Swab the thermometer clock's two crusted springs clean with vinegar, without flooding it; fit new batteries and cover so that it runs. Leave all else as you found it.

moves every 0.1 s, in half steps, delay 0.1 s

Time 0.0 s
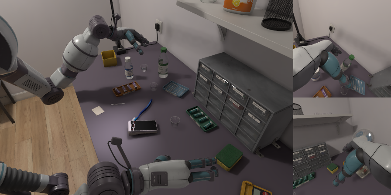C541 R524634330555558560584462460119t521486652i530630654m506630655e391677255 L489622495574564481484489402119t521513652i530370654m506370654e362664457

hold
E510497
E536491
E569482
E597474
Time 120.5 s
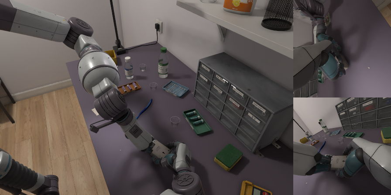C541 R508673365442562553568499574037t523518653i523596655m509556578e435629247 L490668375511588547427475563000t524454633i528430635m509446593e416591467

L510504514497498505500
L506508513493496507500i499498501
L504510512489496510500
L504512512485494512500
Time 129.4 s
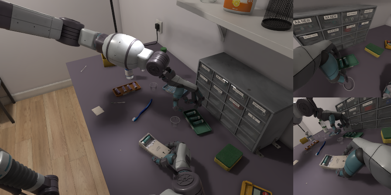C541 R508673366442562553568500574037t523519653i522596655m509556578e435628247 L544661414514587453406498467030t524477635i524406637m509446593e405595472

L524512511495484490500
L511508502
L504502501499496497500
L501502498
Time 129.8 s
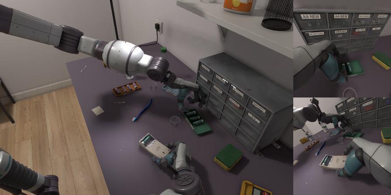C541 R508673366442562553568500574037t523519653i522596655m509556578e435628247 L548663416524584451409502458030t524477635i524406637m509446593e404599469

hold
hold
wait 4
L503500499
hold
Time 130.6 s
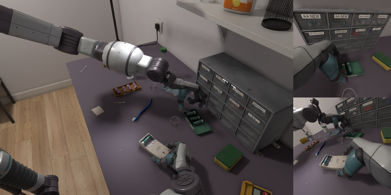C541 R508673366442562553568500574037t523519653i522596655m509556578e435628247 L548663416525584451409502458030t524477635i524406637m509446593e404600469

hold
hold
L505506492500502500500
L510512480500504500500
L520524465500508500500
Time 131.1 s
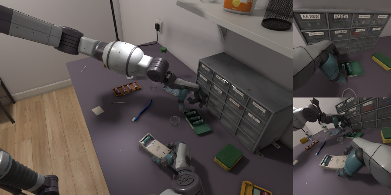C541 R508673366442562553568500574037t523519653i522596655m509556578e435628247 L549663414524584451409502459030t524477635i524406637m509446593e405600468

L527532455500508500500e539504470
L522534459500508500500
L514528475
L507522490
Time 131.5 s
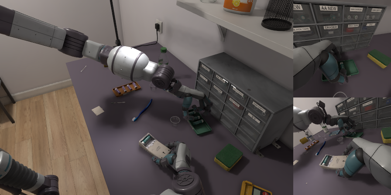C541 R508673366442562553567500574037t523519653i523596655m509556578e435628247 L553669406521584450407502464030t524477635i524406637m509446593e411601463

L502520497
L500516500
L500516500
hold
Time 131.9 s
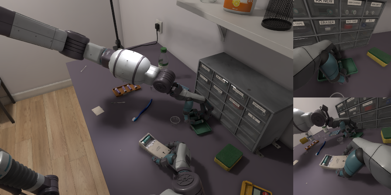C541 R508673366442562553568500574037t523519653i522596655m509556578e435628247 L554673406521584449407502464030t526477635i524406637m509446593e412602461

hold
hold
hold
Lt499501500
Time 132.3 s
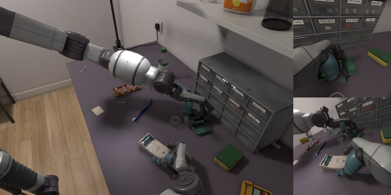C541 R508673365442562553568500574037t523519653i523596655m509556578e435628247 L554673406522584450407503464030t524477635i525407636m509446593e412602461

hold
hold
Li499499501
hold
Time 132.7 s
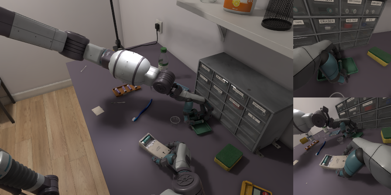C541 R508673365442562553568500574037t523519653i523596655m509556578e435628247 L554673406522584450407503464031t524477635i525407636m509446593e412602461

hold
Li499499502
hold
hold
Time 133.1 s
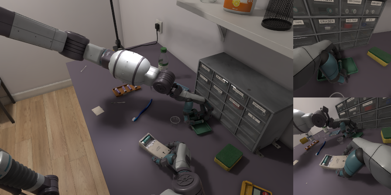C541 R508673365442562553568500574037t523519653i522596655m509556578e435628247 L554673406522584450407503464031t524478635i524407637m509446593e412602461

hold
hold
hold
hold
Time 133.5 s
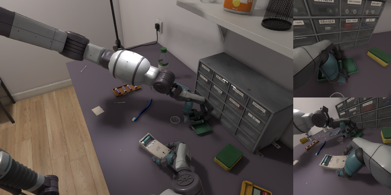C541 R508673365442562553568500574037t523519653i522596655m509556578e435628247 L554673406522584450407503464031t523478635i524407637m509446593e412602461

Li499498501
hold
hold
hold
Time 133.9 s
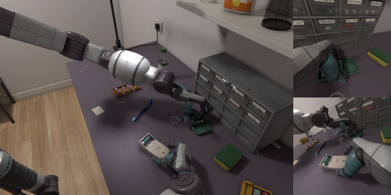C541 R508673365442562553568500574037t523519653i522596655m509556578e435628247 L554673406522584450407503464031t523478635i524407637m509446593e412602461

Lt501500500
hold
hold
Li499498501
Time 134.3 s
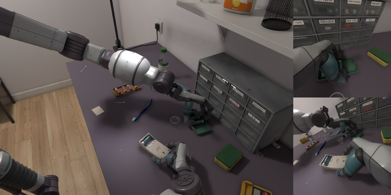C541 R508673365442562553568500574037t523519653i522596655m509556578e435628247 L554673406522584450407503464031t524477635i524407637m509446593e412602461

hold
hold
hold
Li499497501
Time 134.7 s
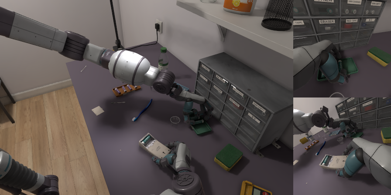C541 R508673365442562553568500574037t523519653i522596655m509556578e435628247 L554673406522584450407503464031t524477635i524407637m509446593e412602461

hold
hold
hold
L499504502t500499498i500499499
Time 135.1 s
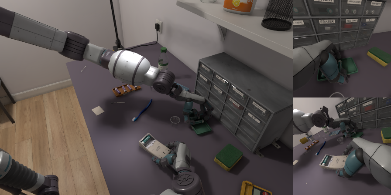C541 R508673365442562553568500574037t523519653i522596655m509556578e435628247 L554673406522584450407503464031t524477635i524407637m509446593e412602461

L497502501t500495498i501504498
Li501505498
L499500502i501505499
Li501505500
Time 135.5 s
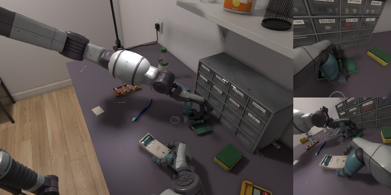C541 R508673366442562553567500574037t523519653i523596655m509556578e435628247 L553673406521584450407502464025t524473633i525410635m509446593e411602461

Lt500496500
Lt500499500i500501500m500500499
Lt500497499i500503499m500500497
Lm500501496
